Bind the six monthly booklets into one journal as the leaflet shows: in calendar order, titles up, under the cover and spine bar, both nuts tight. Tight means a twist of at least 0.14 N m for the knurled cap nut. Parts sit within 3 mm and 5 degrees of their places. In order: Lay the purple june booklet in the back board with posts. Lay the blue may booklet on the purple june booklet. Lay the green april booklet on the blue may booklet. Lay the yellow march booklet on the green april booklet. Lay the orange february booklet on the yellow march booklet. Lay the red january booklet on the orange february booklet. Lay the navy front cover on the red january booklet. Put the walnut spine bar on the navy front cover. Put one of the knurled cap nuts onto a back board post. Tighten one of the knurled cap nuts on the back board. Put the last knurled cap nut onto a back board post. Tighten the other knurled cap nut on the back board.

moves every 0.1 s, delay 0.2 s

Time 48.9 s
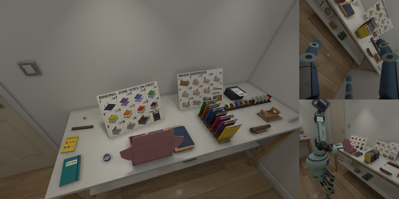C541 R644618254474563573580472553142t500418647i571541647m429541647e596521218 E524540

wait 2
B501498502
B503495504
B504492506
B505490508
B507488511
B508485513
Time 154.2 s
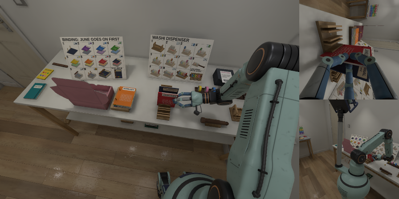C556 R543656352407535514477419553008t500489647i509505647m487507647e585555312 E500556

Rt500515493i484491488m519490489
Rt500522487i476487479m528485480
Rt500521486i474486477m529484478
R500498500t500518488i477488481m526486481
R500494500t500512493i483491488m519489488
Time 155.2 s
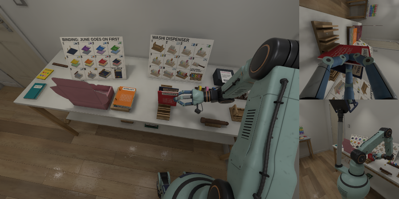C556 R543651352407535514477419553002t500492646i506502646m488506646e585551310 E500556

R500479500t500502499i496499498m506497497
R501479500500500501500m505498497
R501477500501500504500t500501499i497500498m505498498
R500472500501500507500m505498498
R500468500501500509500i498500499m504498498
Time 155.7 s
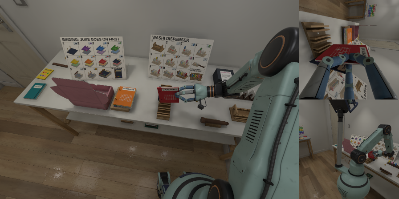C556 R544639352407534514478418553004t500491646i507503646m488507647e583543305 E500556

R501464500502499511500
R501463500502499512500t500501500
R500464500502500512500
R500470500502500511500
R500479500501500509500m504498499
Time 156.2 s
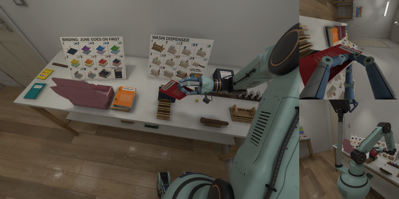C556 R544620352402516514493414551005t500491646i507503646m487507647e583538301 E500556

R500488500501500506500
hold
R500500500i498500500m504498498
hold
Rt500503498i496499498m507496496
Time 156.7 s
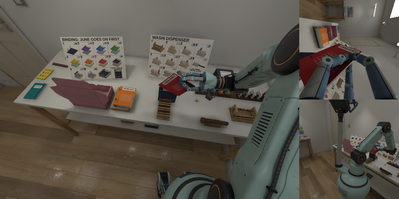C556 R544612352401505514503413550005t500491646i507503646m487507648e583536300 E500556

Rt500510495i487494492m515491491
R499497501t500518489i478488483m524486483
R496486506499502501500t500522486i474486478m529484477
R492474512498505502500m529484478
R485462516496507504500t500520487
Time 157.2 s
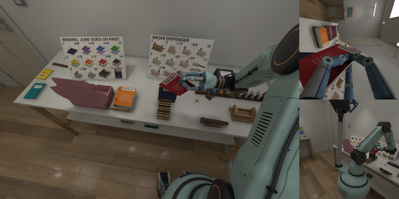C556 R543611352401505515503413550001t500492645i506502645m489506646e582536300 E500556

R478454519494509507500
R473454519493509509500
R469458517492509512500
R465464514490509514500
R464471512488508515500
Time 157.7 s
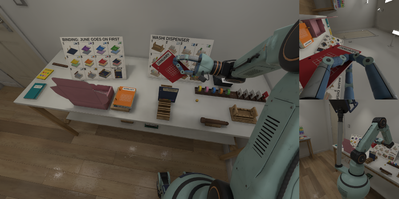C556 R532589362404496529520420557001t500493645i506502645m489506646e573526291 E500556

R462480510486507516500
R462490508484506517500
R463499506483506516500
R464507504482506515500
R465515502481505514500
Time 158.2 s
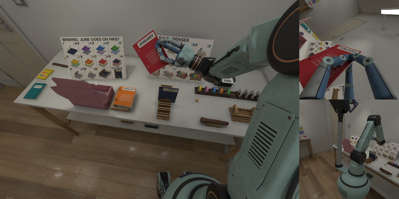C556 R512577368413480544548447570001t500493645i506502645m489506646e562521287 E500556

R466522500481505513500i474487479
R469529498481505511500
R471534496481505509500
R472539494480506508500
R475542493481506507500
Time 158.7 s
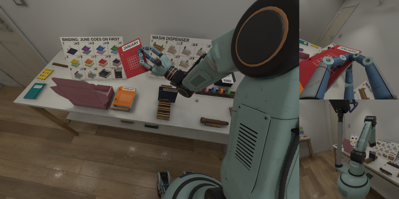C556 R494588369423479560563487576001t500493645i506502645m489506646e551524290 E500556

R477545491481506506500
R480548489481506505500
R485550487483507503500
R488551487483508503500
R492552488484509503500
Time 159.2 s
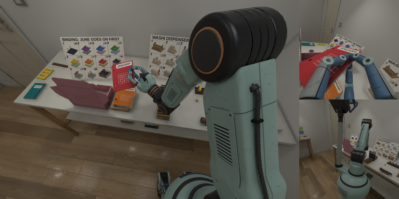C556 R481613365433495574571521567001t500493645i506502645m489506646e538531296 E500556

R496555488485510502500
R502555490486511502500
R507551494488512502500
R509540497492511502500
R508527500496509501500
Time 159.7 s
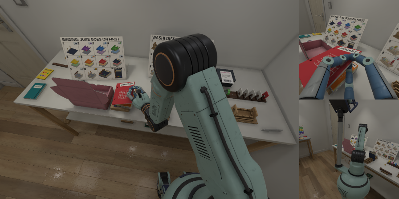C556 R480643359447514584580541544001t500493645i506502645m490506646e522545303 E500556

R505513501498505500500
hold
hold
hold
hold
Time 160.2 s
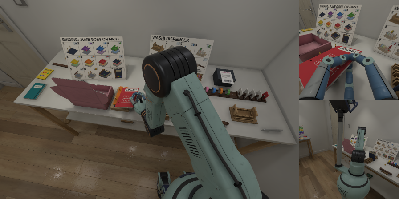C556 R483653359456518588584544533001t500493645i506501645m490506646e516554306 E500556

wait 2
R496501507501500502500
R491502513503499504500
R490503516503499504500
R491503515503500504500
R493503512502500503500
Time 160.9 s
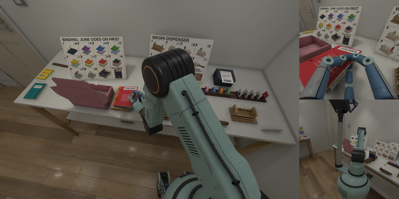C556 R481653362455516588582545534001t500493645i506501645m490506646e516557307 E500556

R494503511501499502500
R494503510500500502500
R495504509500500502500
R496506505
R499507502
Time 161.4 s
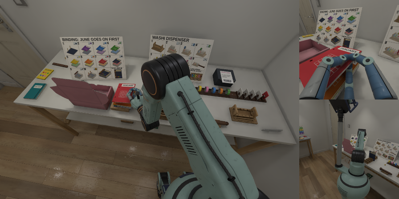C556 R477655369454510588580549536001t500493645i506501645m490506646e515562309 E500556

R500504500500500497500
R500502500499500494500
R499501499499500495500
R499501498
R499501500
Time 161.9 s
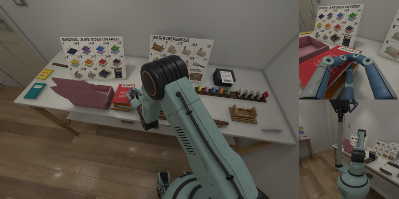C556 R476658370455513588582545536001t500493645i506501645m490506646e514563309 E500556

R499500502
R499499501500500499500
R499498500499500497500
hold
hold
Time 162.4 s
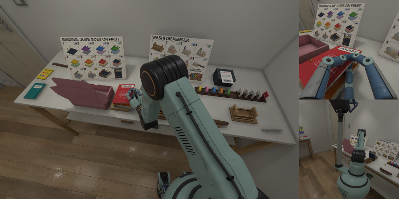C556 R476658370455514588583543535001t500493645i506501645m490506646e514563309 E500556

hold
R500500500
Rt500515491i480490485m521487485
Rt500505497i493496496m508495496
R500499500t500499500i501500500m499500500
Rt500497500i502502500m497501500
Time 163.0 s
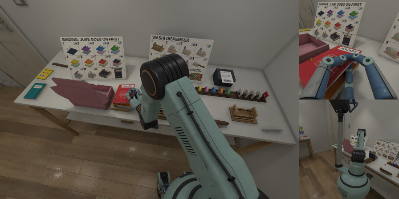C556 R476658370455516588583542535001t500493645i506501645m490506646e514562308 E500556

R501499500t500495500i504503500m496502500
R501498500t500494500i506505500m496502499
R502498499t500495501i506505501m496502499
R508500496t500496501
R515500492t500495501i505504501m496502500
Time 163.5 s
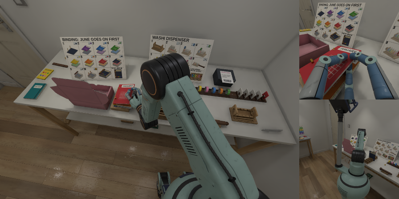C556 R476657370455516588583543535013t500486646i511505645m484509647e514561308 E500556

R519498490m496502500
R518495490m498501500
R514494492m502499500
R508491495501499500500m503498500
R502483497502495498500
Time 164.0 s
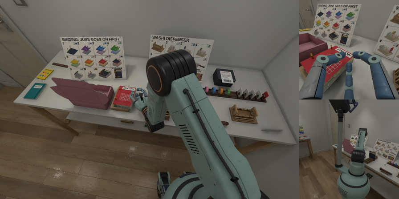C556 R484656366455516588583543535025t500481647i517509647m479512646e518559309 E500556

R498474498504491497500m502499500
R499464503508487495500
R503458508511484493500
R511459513514485493500
R517463516516487492500
